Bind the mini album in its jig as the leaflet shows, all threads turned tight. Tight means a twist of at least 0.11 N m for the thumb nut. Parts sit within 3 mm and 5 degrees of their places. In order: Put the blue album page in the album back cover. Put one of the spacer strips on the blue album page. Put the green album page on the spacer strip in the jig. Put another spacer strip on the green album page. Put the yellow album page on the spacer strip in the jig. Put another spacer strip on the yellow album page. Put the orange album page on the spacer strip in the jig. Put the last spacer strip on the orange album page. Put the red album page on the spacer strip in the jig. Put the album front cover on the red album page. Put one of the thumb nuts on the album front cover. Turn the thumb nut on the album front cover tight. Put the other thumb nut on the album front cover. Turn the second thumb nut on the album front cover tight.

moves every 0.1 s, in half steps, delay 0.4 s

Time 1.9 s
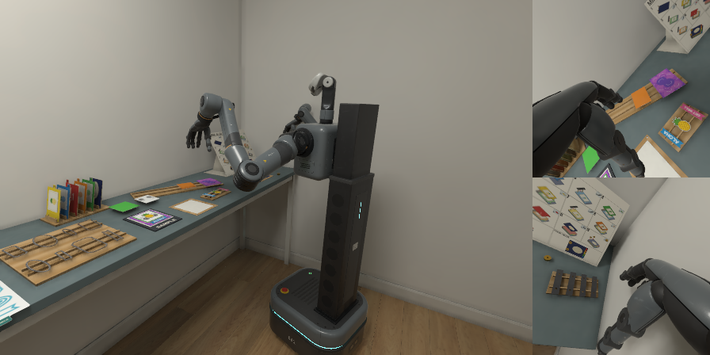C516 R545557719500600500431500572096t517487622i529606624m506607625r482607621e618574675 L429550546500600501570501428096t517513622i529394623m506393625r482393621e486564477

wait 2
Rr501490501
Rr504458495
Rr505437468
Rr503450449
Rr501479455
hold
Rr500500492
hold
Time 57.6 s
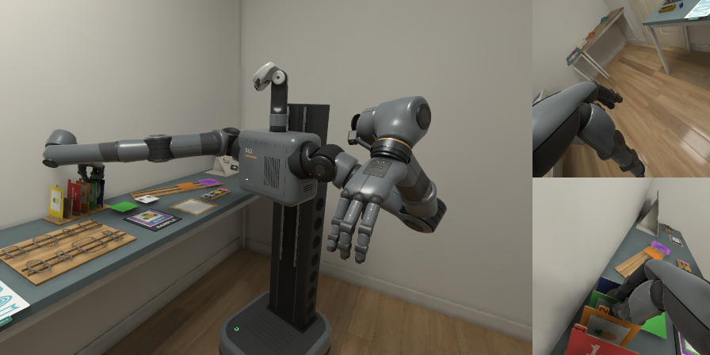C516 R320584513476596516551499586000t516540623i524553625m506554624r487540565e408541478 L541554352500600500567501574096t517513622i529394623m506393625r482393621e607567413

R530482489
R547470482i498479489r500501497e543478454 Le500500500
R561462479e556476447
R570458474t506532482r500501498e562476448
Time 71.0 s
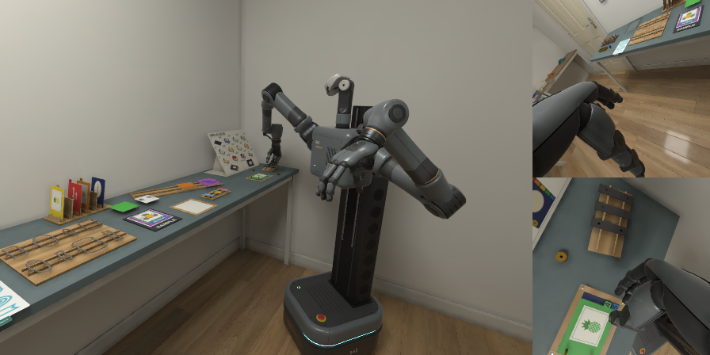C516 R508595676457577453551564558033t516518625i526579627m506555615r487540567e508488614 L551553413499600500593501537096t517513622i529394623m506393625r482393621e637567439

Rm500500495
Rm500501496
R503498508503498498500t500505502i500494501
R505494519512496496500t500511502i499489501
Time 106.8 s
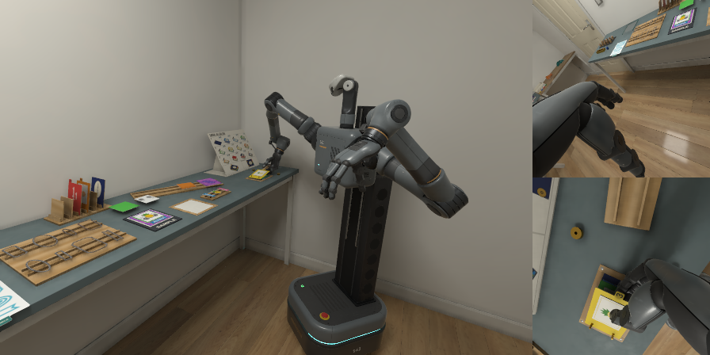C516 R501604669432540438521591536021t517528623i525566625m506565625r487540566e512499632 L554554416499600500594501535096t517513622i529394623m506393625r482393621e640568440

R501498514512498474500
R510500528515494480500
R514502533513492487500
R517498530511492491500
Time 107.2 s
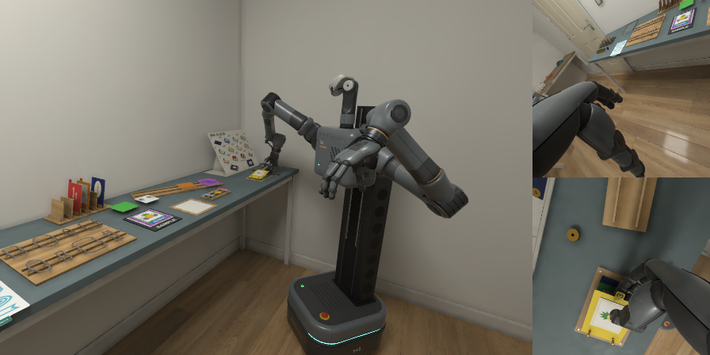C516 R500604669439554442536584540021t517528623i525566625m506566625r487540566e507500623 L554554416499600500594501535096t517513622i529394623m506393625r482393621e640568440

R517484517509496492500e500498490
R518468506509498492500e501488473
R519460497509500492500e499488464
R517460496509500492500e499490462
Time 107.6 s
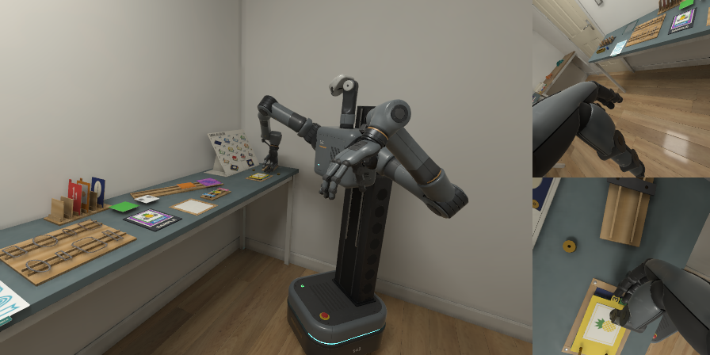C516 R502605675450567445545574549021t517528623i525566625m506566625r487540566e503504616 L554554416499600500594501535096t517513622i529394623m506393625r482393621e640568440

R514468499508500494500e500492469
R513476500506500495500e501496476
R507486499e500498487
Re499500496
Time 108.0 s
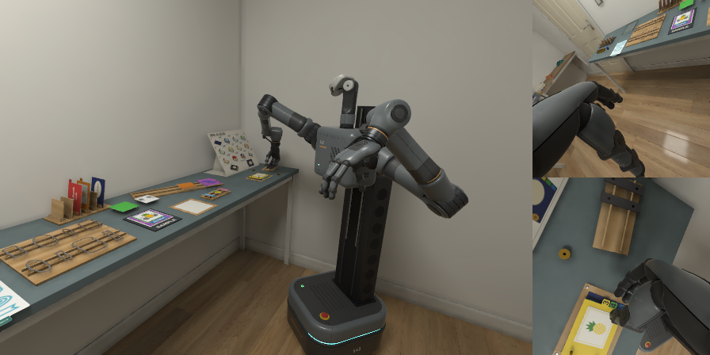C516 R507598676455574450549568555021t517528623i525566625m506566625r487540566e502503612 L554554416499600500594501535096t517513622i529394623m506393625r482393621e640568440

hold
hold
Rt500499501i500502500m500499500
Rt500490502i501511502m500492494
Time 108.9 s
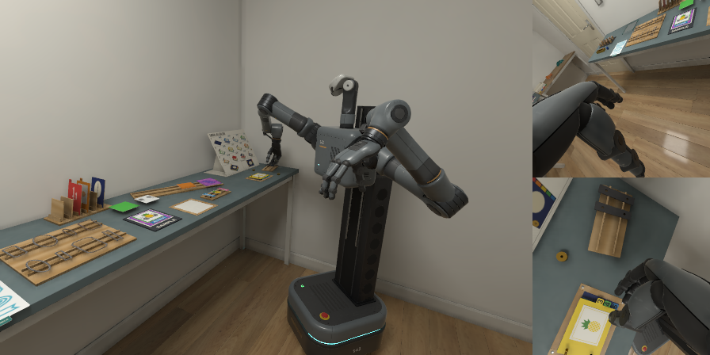C516 R509594676457577452551564557028t517522625i526573627m506560620r487540566e502502607 L554554416499600500594501535096t517513622i529394623m506393625r482393621e640568440

Rm500500495
Rm500501496
hold
hold
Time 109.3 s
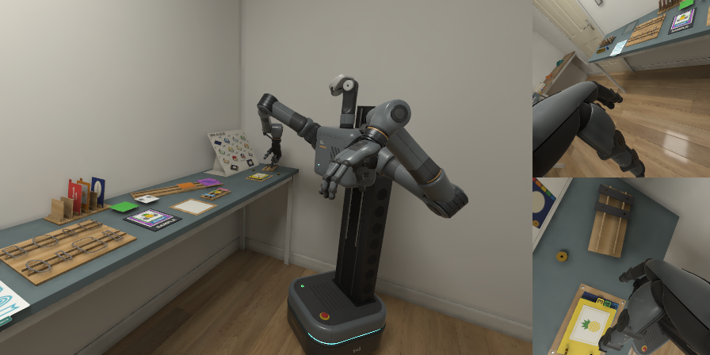C516 R509594676457577452551564557067t517489622i529602625m506543580r487540566e502502607 L554554416499600500594501535096t517513622i529394623m506393625r482393621e640568440

R502492522504498492500t500505501i499496500
R506486545506494482500t500510502i499491500
R510484562509492477500t500511501i499490499
R509482573511490473500t500512499i499493498e484540524
R510482578514488470500t500511493i499493492e486540527
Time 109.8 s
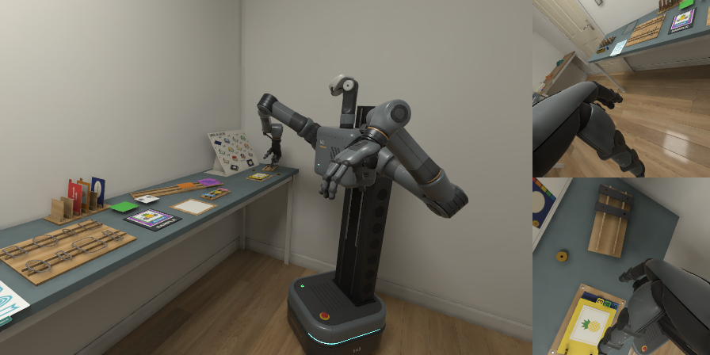C516 R509594677458577452551564558069t517487622i529602625m506544575r487540566e502503607 L554554416499600500594501535096t517513622i529394623m506393625r482393621e640568440

R509486580517486470500t500513487i499489486
R511492582518486472500t500511486i499489486
R511500582518486472500t500510491i499490492
R510508580520484473500t500510496i499490497e493552532
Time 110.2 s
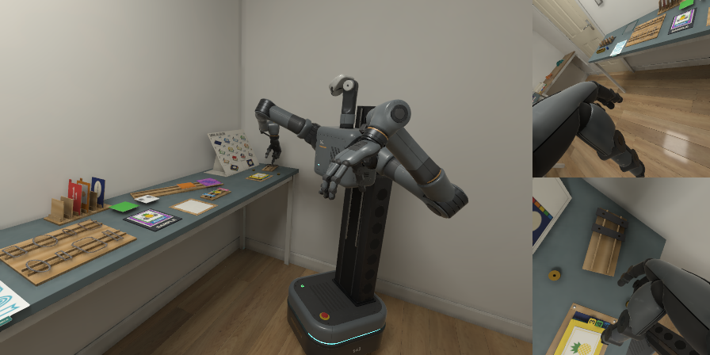C516 R511591689473585455557552564051t517500623i528590625m506544575r487540566e499509610 L554554416499600500594501535096t517513622i529394623m506393625r482393621e640568440

R510514578521484478500t500510498i499494499
R510518572522484479500t500504499i499495499
R509522568520484481500i500497500
R507524559517486483500
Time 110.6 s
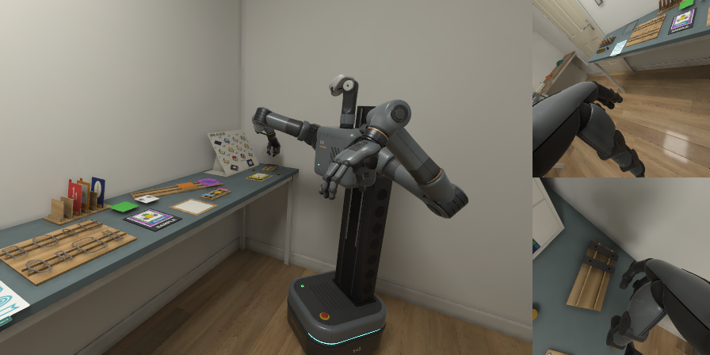C516 R514589709500594467558527577026t517517609i526574610m506544575r487540566e496523619 L554554416499600500594501535096t517513622i529394623m506393625r482393621e640568440

R507526549515490487500t500502500
R506532529511494491500t501500500i500498499e499534508
R503534513t501505499i500494498m500500498r500500498
R500522503t500501500i500499500m500499500r500500501
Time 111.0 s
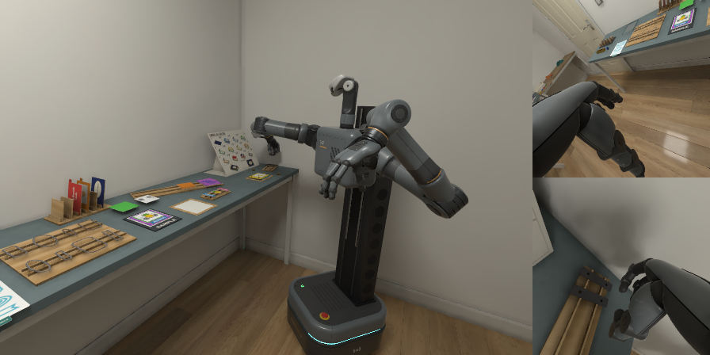C516 R517593723516597479552509585017t517523607i526568609m506544575r487540566e496532624 L554554416499600500594501535096t517513622i529394623m506393625r482393621e640568440

R500508500i500502501m500500501r500500501
Rm500500501
hold
R499502498i500501500
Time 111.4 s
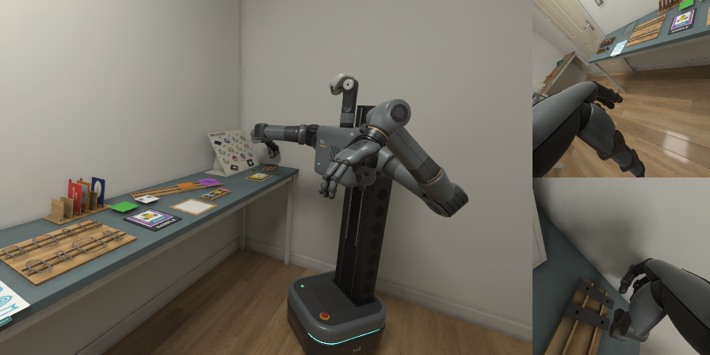C516 R518600731524596487548499588012t518526607i526564608m506544574r487540565e496541627 L554554416499600500594501535096t517513622i529394623m506393625r482393621e641567441

R491516486500498500500
R484532474500496500500
R483542473
R488542482
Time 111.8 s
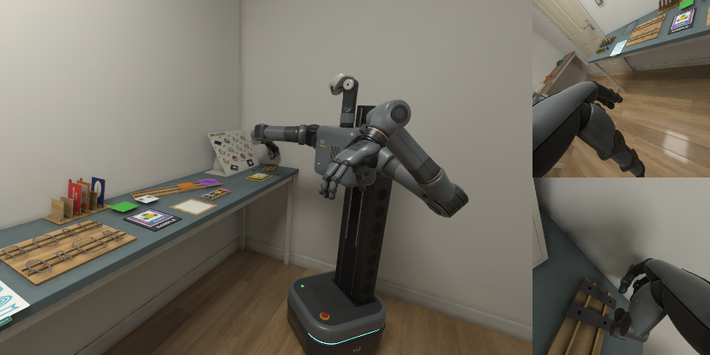C516 R518600731524596488548499588014t517525607i526567609m506544575r487540567e496541627 L554554416499600500594501535096t517513622i529394623m506393625r482393621e641567441

R495536491
R497528497
hold
R500504500
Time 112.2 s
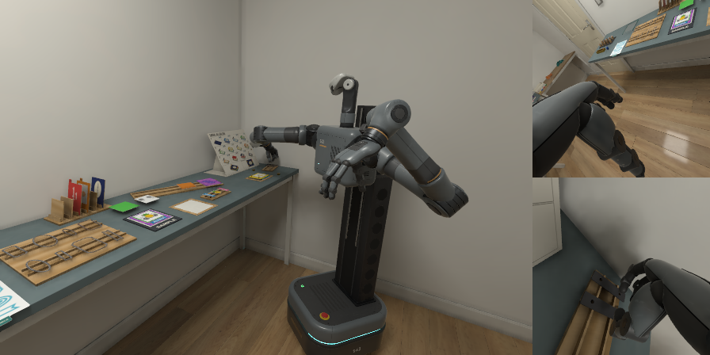C516 R515607726524596488546499589014t517525607i526567609m506544575r487540567e495545622 L554554416499600500594500535096t517513622i529394623m506393625r482393621e641567441

hold
R500504500500500500500
hold
hold
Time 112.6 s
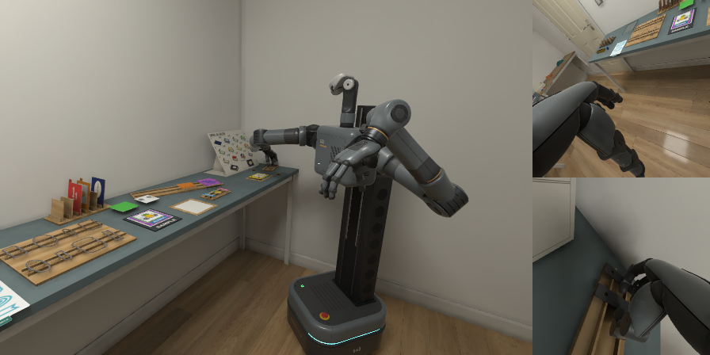C516 R515612726524596488546499589014t517525607i526567608m506544575r487540567e495547622 L554554416499600500594501535096t517513622i529394623m506393625r482393621e641567441

Rt500503500i500498501
Rt500505500i500496501
Ri500496500
Rt500503500i500495500
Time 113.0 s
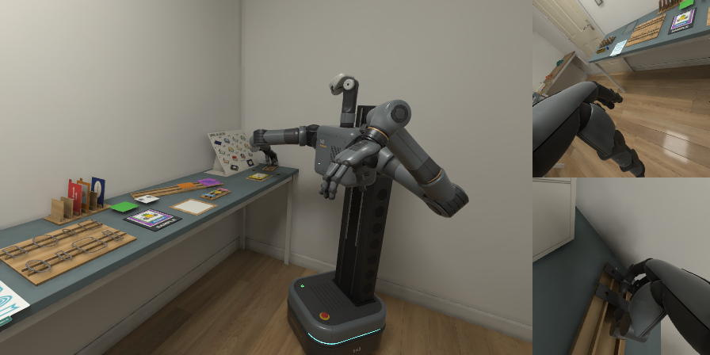C516 R515612726524596489546499589014t517525607i526567608m506544575r487540567e495548622 L554554416499600500594501535096t517513622i529394623m506393625r482393621e641567441

Ri500495500
Rt500502500i500496500
Rt500498500i500500499
R500504500t500500499i500498499m500500499r500500499
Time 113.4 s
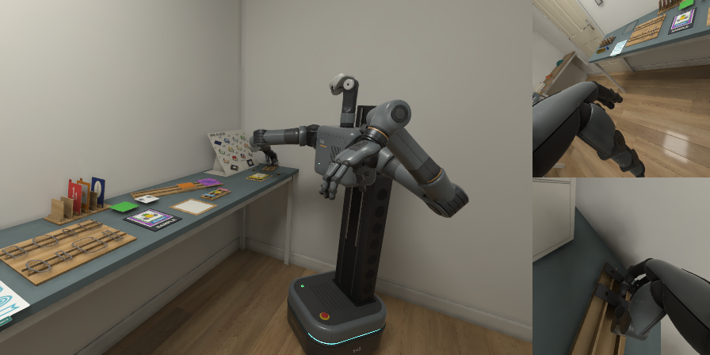C516 R515612726524596489546498589008t517530607i525563609m506544575r487540567e495548622 L554554416499600500594501535096t517513622i529394623m506393625r482393621e641567441

Rt501502498m500500497r500500497
Rt501503499i500496499
Rm500500497r500500497
Rt500504499m500500497r500500497
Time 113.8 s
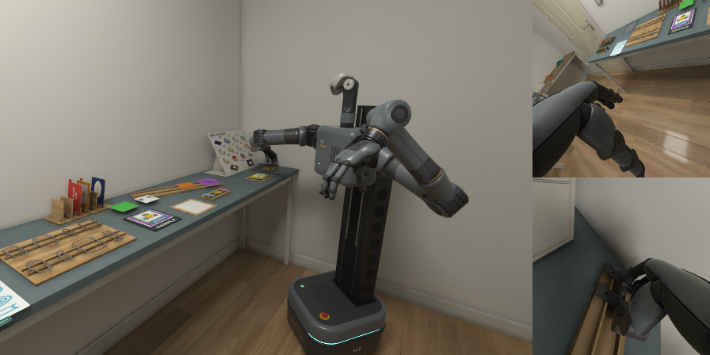C516 R515612726524596489546498589006t517529608i525560608m506544575r487540567e495548622 L554554416499600500594501535096t517513622i529394623m506393625r482393621e641567441

Rm500500497r500500497
Rm500500497r500500497
R500500500i500496499m500500497e500492503
R500488500e498484501
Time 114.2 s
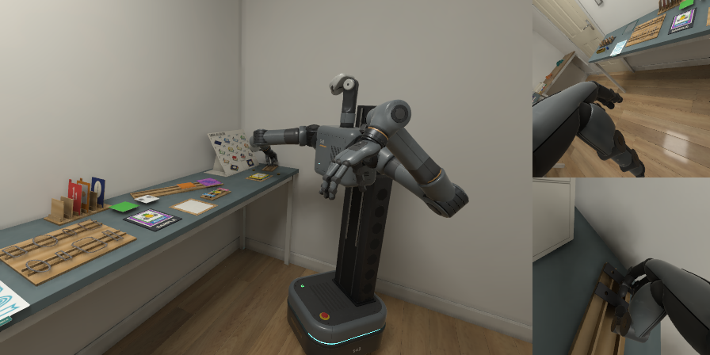C516 R515612726524596489546498589006t517529608i525560608m506544571r487540563e495548622 L554554416499600500594501535096t517513622i529394623m506393625r482393621e641567441

R499470498m500500497r500501499e497480497
R498450488501500502500t501503499i500497498m500500499e495468481
R494442471500500503500t501502499m500500501r500501500e490456469
R487456438498502507500r500500501
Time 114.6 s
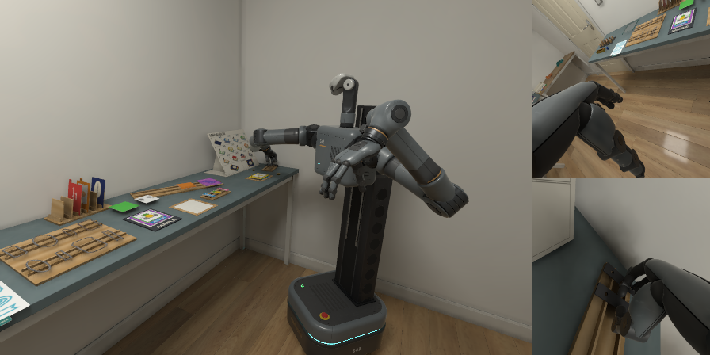C516 R515611726524596489546499589006t517530608i525560609m506544567r487540560e495547622 L554554416499600500594501535096t517513622i529394623m506393625r482393621e641567441

R480476407498506510500m500500502
R476488395499506511500r500500501
R475492391499506511500e501472398
R475494391498508507500t500503499e508478400
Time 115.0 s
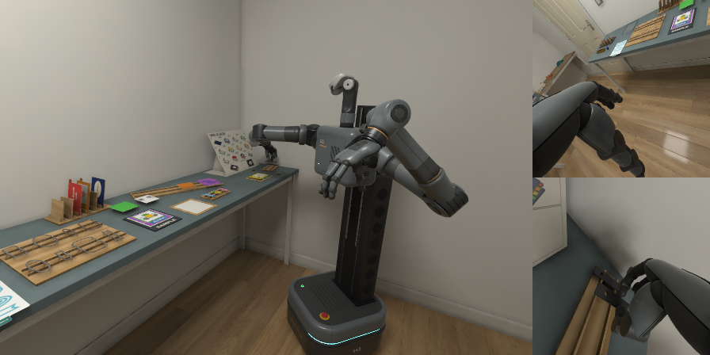C516 R513601719521597488547500588006t517529608i525559609m506544567r487541559e493538614 L554554416499600500594501535096t517513622i529394623m506393625r482393621e640567441

R473494392498508504500e515486399
R467496395498510501500t500504499i500496499m500500499r500500499e522496407
R463498393496512498500i500496498m500500498e527500410
R460500393496512493500t501505498r500501498e530510418
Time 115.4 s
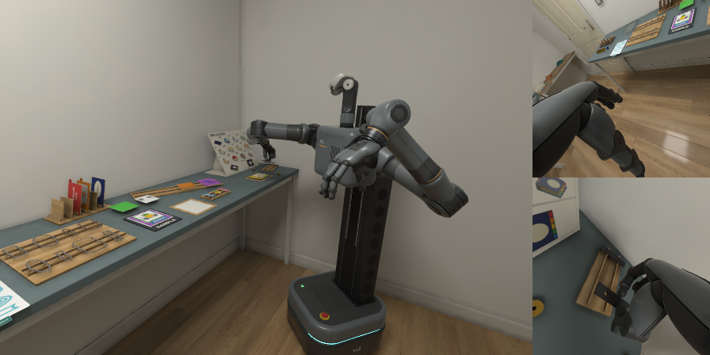C516 R508599699514598488550504587006t517529608i525559609m506544568r487541560e492534598 L554554416500600500594500535096t517513622i529394623m506393625r482393621e640567441

R459502397497512490500i500496498e531514428
R457504401497514487500m500501499e530514439
R459506407497514487500e525512456
R466518424497510490500
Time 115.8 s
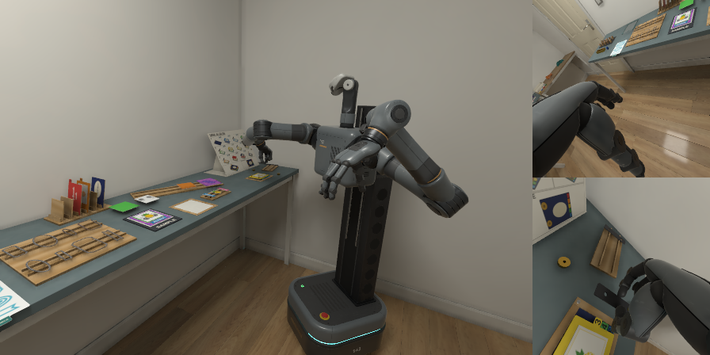C516 R500598673513598486557504582006t517529608i525559609m506544566r487542559e499533573 L554554416500600500594500535096t517513622i529394623m506393625r482393621e640567441

R477534447498508491500
R488544473498504494500
R495540491t501503499
R499526498i500497498m500499502r500499501
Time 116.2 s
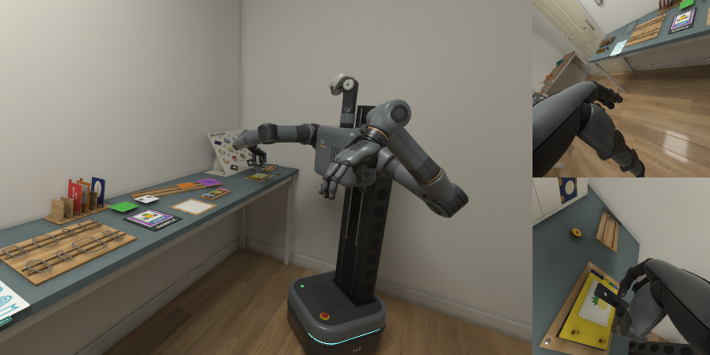C516 R493598656519597484564500577007t517529608i525559609m506545565r487542558e503535564 L554553416499600500594501535096t517513622i529394623m506393625r482393621e640567441

Rr500499502
Rt500503499m500499502
Ri500497499
R499502498e500490500
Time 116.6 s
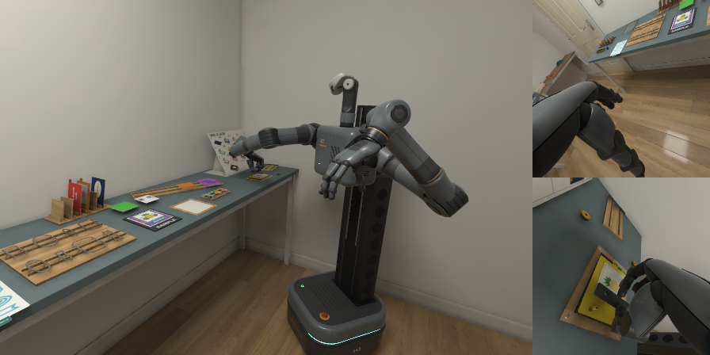C516 R491606650522596483566499575007t517529608i525559609m506545565r487542558e505540562 L554554416499600500594500535096t517513622i529394623m506393625r482393621e641567441

R495504488503496500500e504486489
R492504481506492498500e512484480
R495506481506492498500e513490484
R495508488e505490491
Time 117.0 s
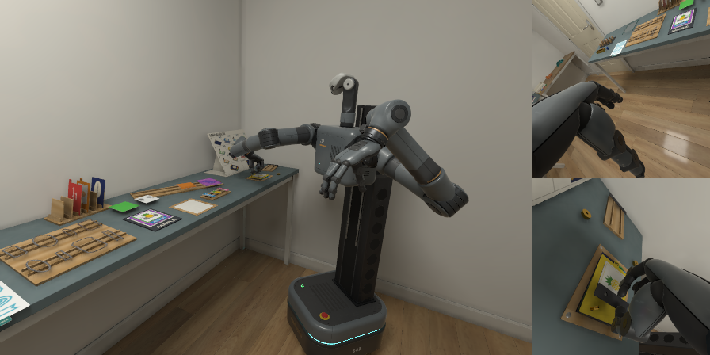C516 R491607650522596483566499576006t517529608i525559609m506544568r487541560e505540562 L554554416499600500594501535096t517513622i529394623m506393625r482393621e641567441

R499508496e500486500
R500508500e498488501
R500506500e498488501
R500504500e497486505
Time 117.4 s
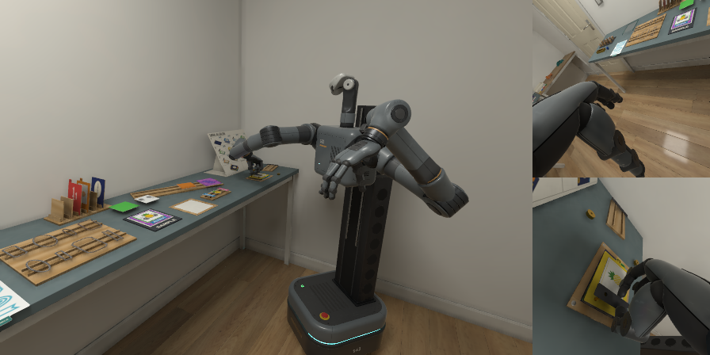C516 R489608647523596487562496578006t517529608i525559609m506544568r487541560e507537559 L554554416499600500594501535096t517513622i529394623m506393625r482393621e641567441

R500504500
R500504500
R500504500
R500504500
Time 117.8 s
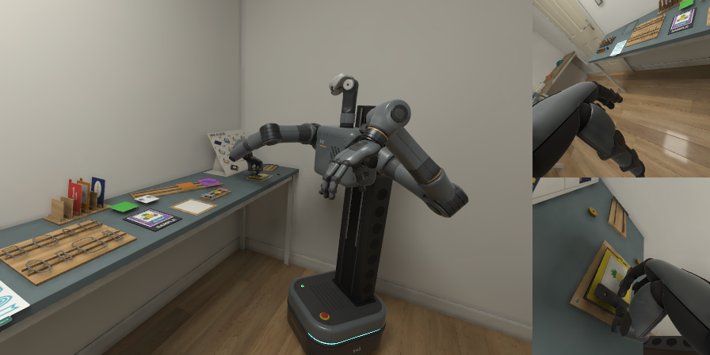C516 R489609647523596487562496578006t517529608i525559609m506544568r487541560e506535559 L554554416499600500594501535096t517513622i529394623m506393625r482393621e641567441

hold
hold
hold
R500506500
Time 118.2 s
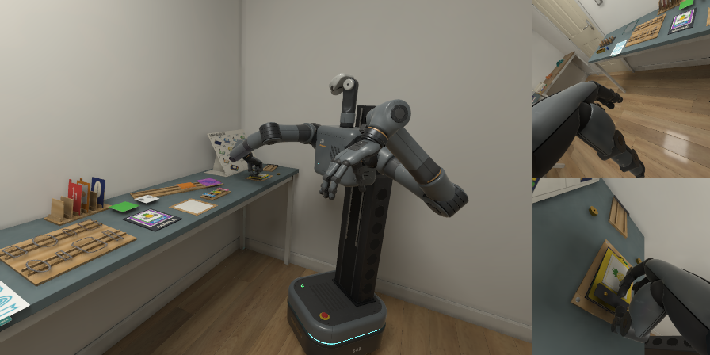C516 R489610647523596487562496578006t517529608i525559609m506544568r487541560e506534560 L554554416499600500594501535096t517513622i529394623m506393625r482393621e641567441

R500514500
hold
hold
hold
Ri500498499m500500501r500500501
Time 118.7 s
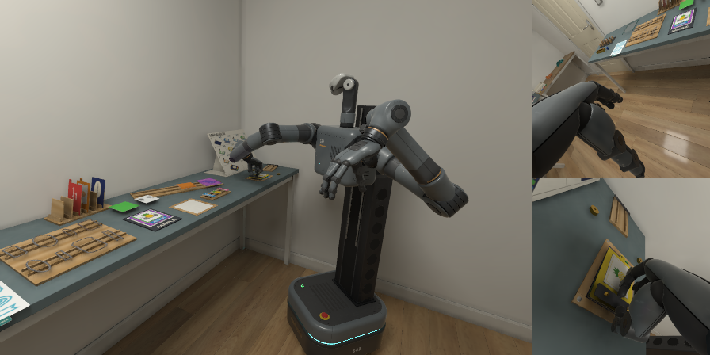C516 R489612646523596487562496578006t517529608i525559609m506544568r487541560e506535560 L554554416499600500594501535096t517513622i529394623m506393625r482393621e641567441

Rt500501500i500499500r500500501
Rt500499500i500501500m500500499r500500499
Rt500498500i500502500m500500499r500500499
Rt500497500i500503500
Rt500493501i501509500m500500503r500499503
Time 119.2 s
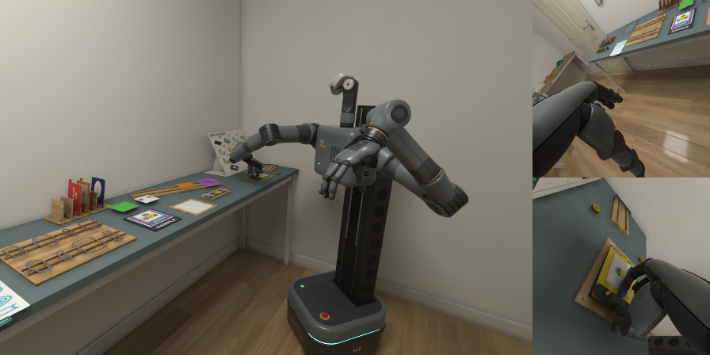C516 R489612647523596487562496578006t517529608i525559609m506544568r487541560e506536560 L554554416499600500594501535096t517513622i529394623m506393625r482393621e641567441

Rt501496500m500500505r500499505
Rm500500506r500499505
R501500502i500504501
Ri501504501r500500502
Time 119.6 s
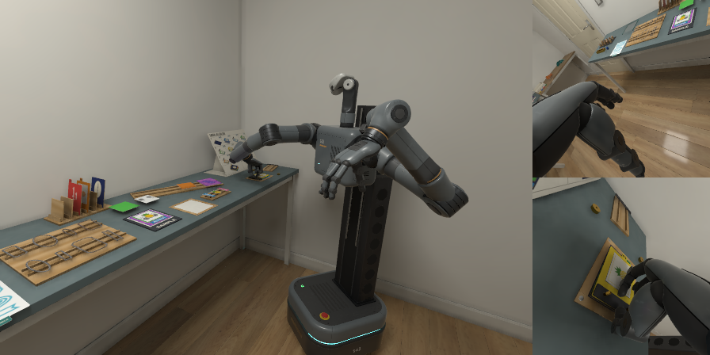C516 R489612647523596487562496578010t517527608i525562609m506544568r487541560e506536560 L554554416499600500594501535096t517513622i529394623m506393625r482393621e641567441

hold
Ri501505501m500500501
hold
hold
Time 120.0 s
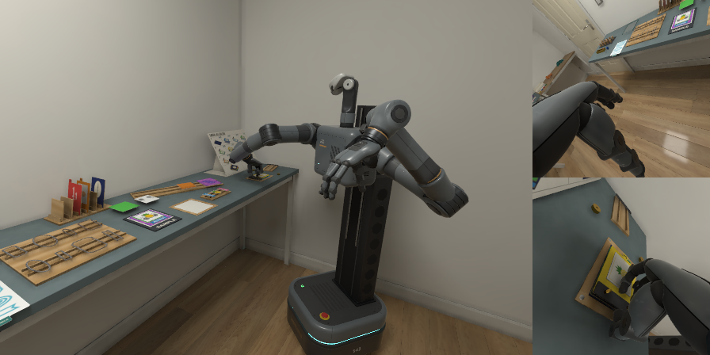C516 R489612646523596487562496579015t518523608i526567608m506543574r487540566e506536560 L554554416499600500594501535096t517513622i529394623m506393625r482393621e641567441

R503496503
R503480503
R503464503i501505502
R503452503e505472496
R501446502i500502501e508466494
R500450500i500497499e508474494
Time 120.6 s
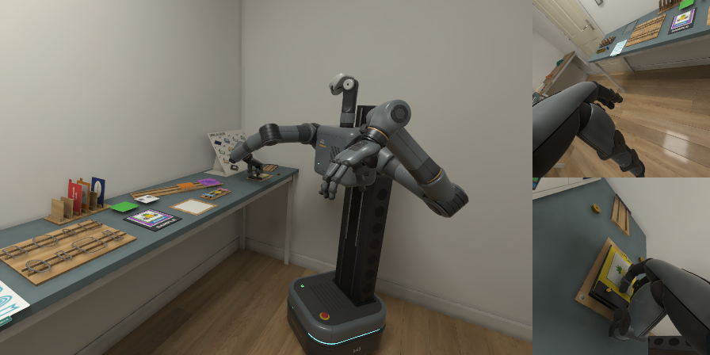C516 R489612646523596487562496579016t518523608i526568608m506543575r487540566e506536560 L554554416499600500594500535096t517513622i529394623m506393625r482393621e641567441

R500460500e506482495
R499478498
R500494500
hold
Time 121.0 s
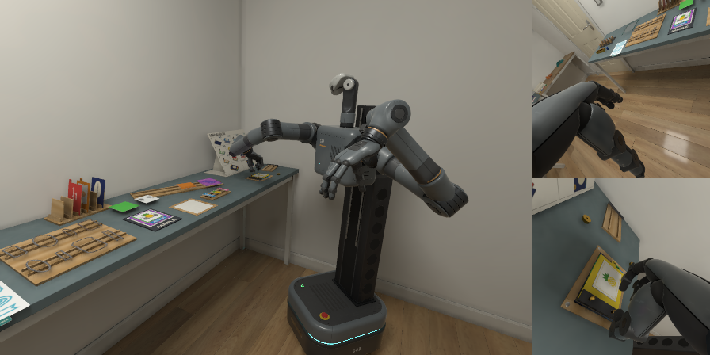C516 R490600647523596487562496578018t518523608i526571610m506543575r487540566e508529559 L554554416499600500594501535096t517513622i529394623m506393625r482393621e640567441

hold
Rt500500501i500501502m500500501
Rt499495507i500508510m500501511
Rt499482514i502522515m500515534
Rt500472513i502529511m500538545
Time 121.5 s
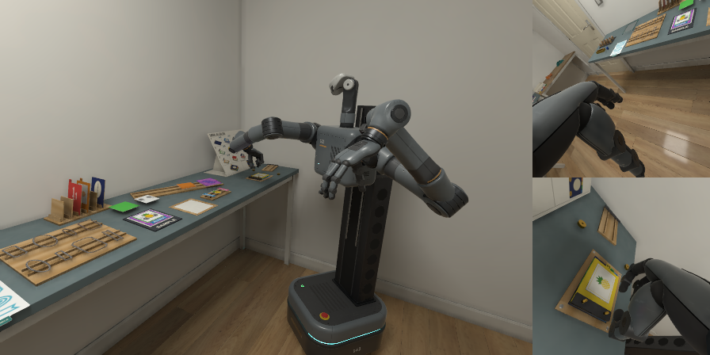C516 R489598647523596487562496578017t518523608i526569609m506543575r487540566e508528559 L554554416499600500594501535096t517513622i529394623m506393625r482393621e640567441

Rt500471506i502524504m500557535
Rm500542516
Ri501506499m500527501
Rt500497499m500512498
hold
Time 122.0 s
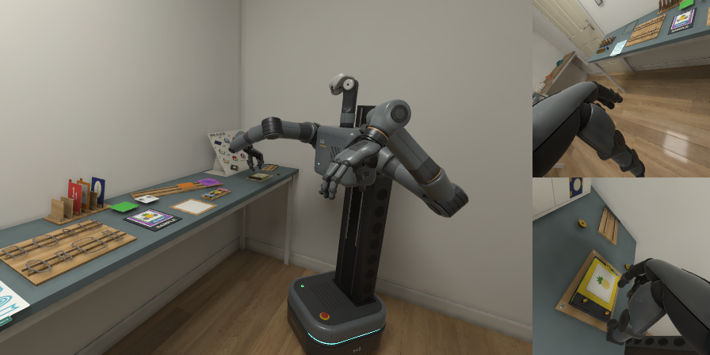C516 R489598647523596487562496578066t517501623i528597625m506568618r487540566e508528559 L554554416499600500594501535096t517513622i529394623m506393625r482393621e641567441

R494490502501502502500t500504502i499494501m500494500
R481474505507506505500t500510502i499489501m500488500
R467460507510510510500t500515501i499490500m500488500
R460450508510514512500t500511501i499493499m500488500e495482512
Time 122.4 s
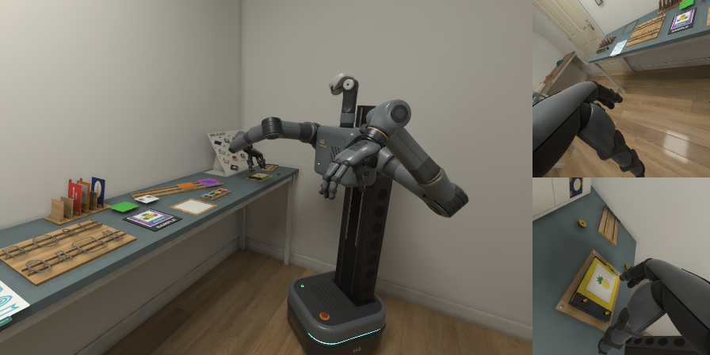C516 R489598647523596487562496578096t517488622i529605624m506605625r487540566e508528559 L554554416499600500594501535096t517513622i529394623m506393625r482393621e641567441

R455444509510514512500i499493499m500488500e495480512
R455444509511514514500i499490500m500488500e495484512
R458450509510514512500t500503498i499489500m500488500e493488514
R465456508509512511500t500506499i499489500m500488500e493490514
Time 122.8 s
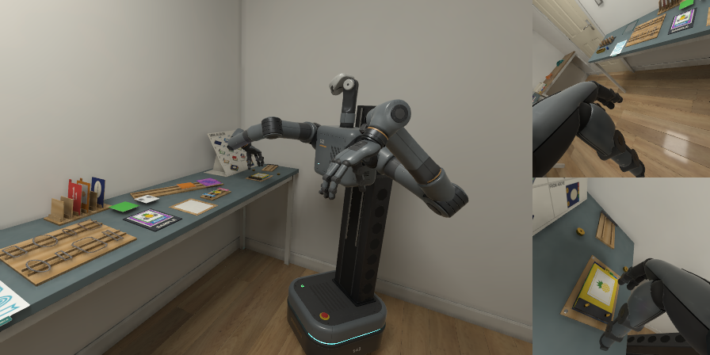C516 R484591648518598491566495575079t516498624i528593625m506594624r487540566e507526560 L554554416499600500594501535096t517513622i529394623m506393625r482393621e641567441

R470464507509510508500t500508500i499489500m500488500e493492514
R475472505506508508500t500510500i499488500m500489500
R484480503504504505500t500511500i499494500m500495500
R494490502501502502500t500510500i499494500m500496500
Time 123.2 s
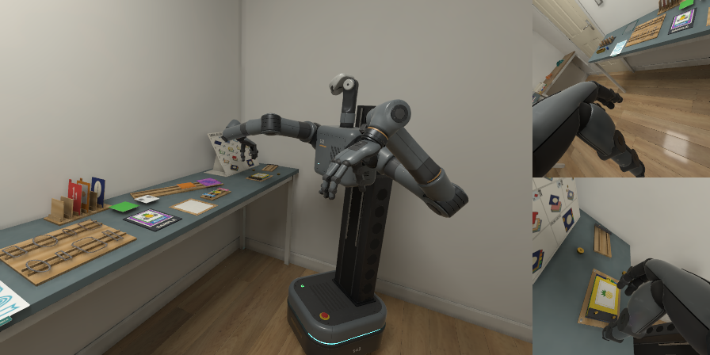C516 R474580650508600497574496567059t517505624i527581625m506578625r487540566e506523563 L554554416499600500594501535096t517513622i529394623m506393625r482393621e641567441

Rt500511500
Rt500501500
Rt500505499i500496499m500497499r500500499
Rt500505500i500499500m500501500r500500501 B502500501
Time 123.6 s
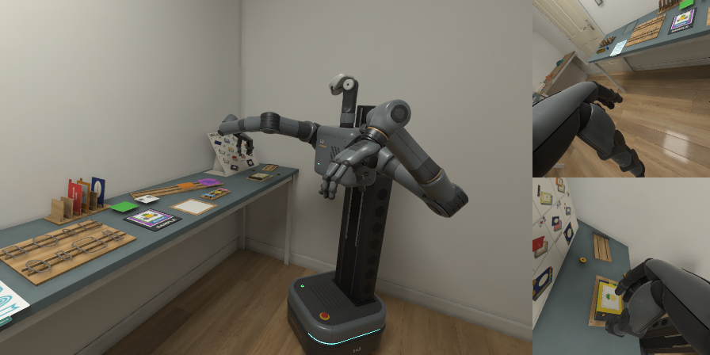C516 R470574651504600501577496563035t517517624i526569625m506567625r487540566e505522564 L554554416499600500594501535096t517513622i529394623m506393625r482393621e641567441

Rt500505499i500499499m500499499r500501500 B508500506
Rt500507498i500498499m500498499r500501498 B518500512
Rt500502500i500501500m500501500r500500501 B528501519
Rt500500501r500499501 B536501525
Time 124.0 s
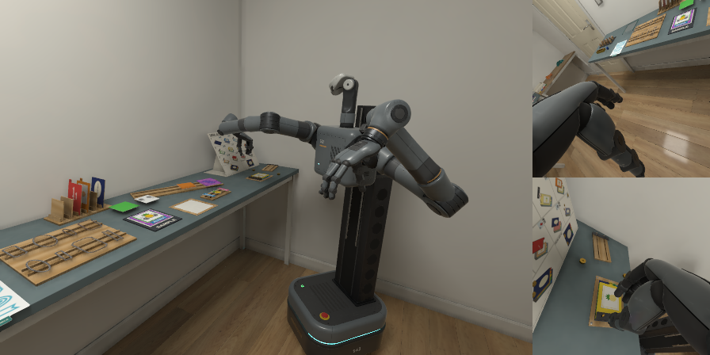C516 R470574651504600501578496563026t517522624i525565625m506565624r487540566e505522564 L554554416499600500594501535096t517513622i529394623m506393625r482393621e640567441

R494502495m500502501 L498502497 B544501530
B551502533
B557502538
L499502498 B562502541
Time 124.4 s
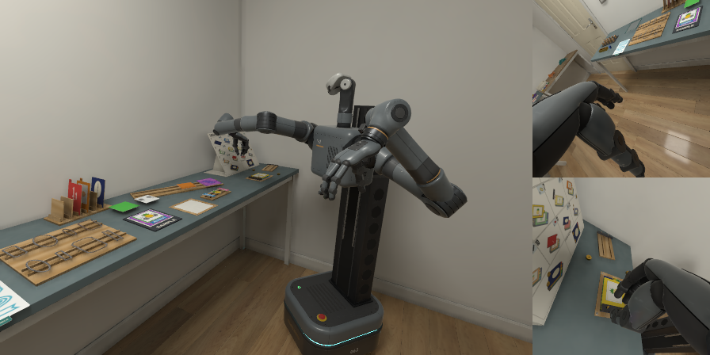C516 R458574643504600501575496566019t517529623i525564624m506564624r487540566e495522555 L552553411499600500592501538096t517513622i529394623m506393625r482393621e636567439

R498500497 B566502542
B569503545
B570503547
B570503546
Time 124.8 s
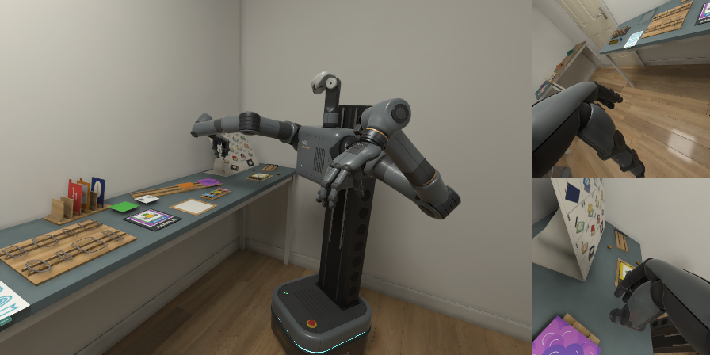C516 R433574621503600502569496573021t517528624i525565625m506566625r487540567e480522540 L548553400499600500588501547096t517513622i529394623m506393625r482393621e630567435

B568503544
B565503542
B561503540
B556502535
